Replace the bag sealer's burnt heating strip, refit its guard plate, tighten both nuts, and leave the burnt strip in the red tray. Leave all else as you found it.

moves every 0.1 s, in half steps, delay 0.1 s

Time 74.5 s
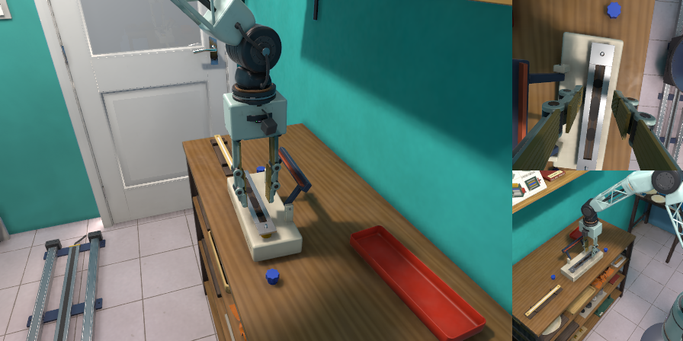C531 R498625432500600499404500474052e415466392

R496500519
R499500508
R500500502
R500500502
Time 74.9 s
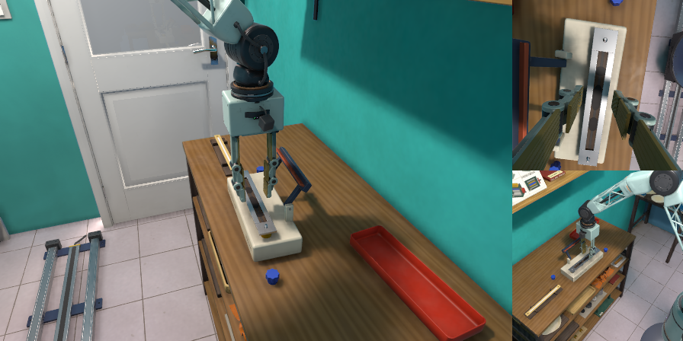C531 R497625437500600499404500474052e415467394

hold
hold
hold
R500510500
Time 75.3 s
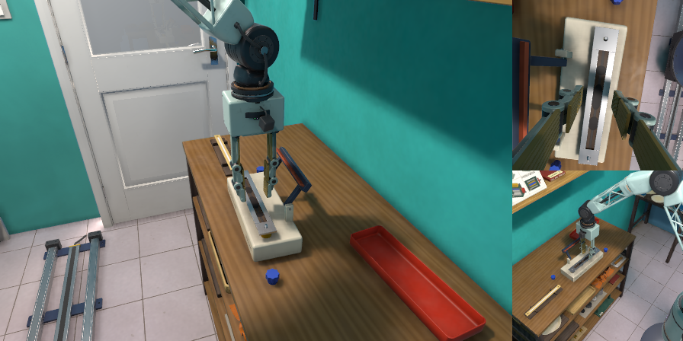C531 R497625437500600500404500474052e415467394

R500518500
R500524500
R498524500
R500522500
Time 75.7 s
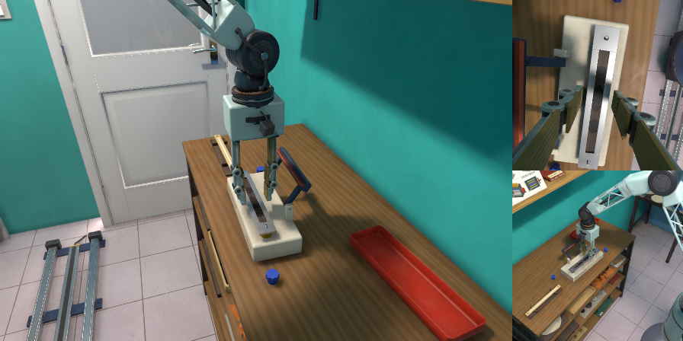C531 R497628437500600500404500474052e417468395

R500516500
R500508500
hold
hold
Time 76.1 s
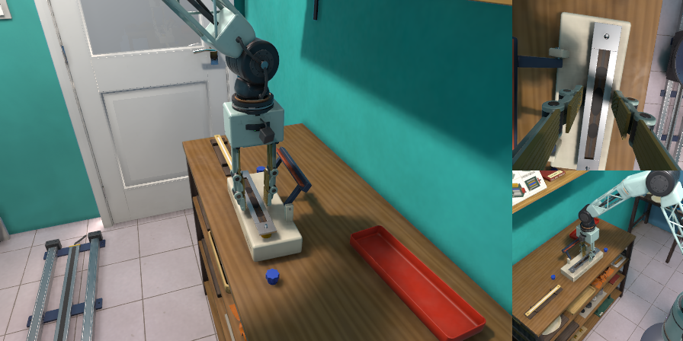C531 R497632437500600500404500474052e419469396

R500500500500500500484
hold
hold
hold
hold
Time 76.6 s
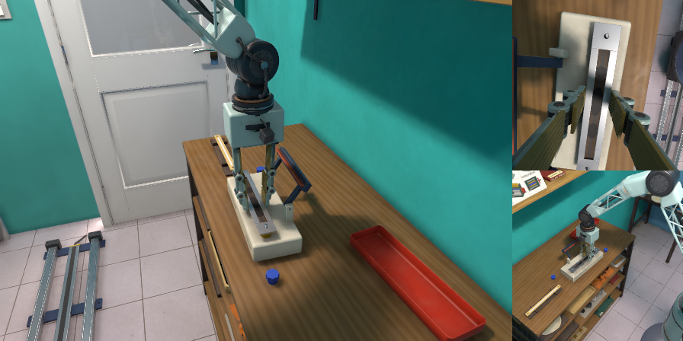C531 R497632437500600500404500474041e419469396

hold
R500498500500500500494
hold
hold
R500500500
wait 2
R500492500
R500482500
R500476500
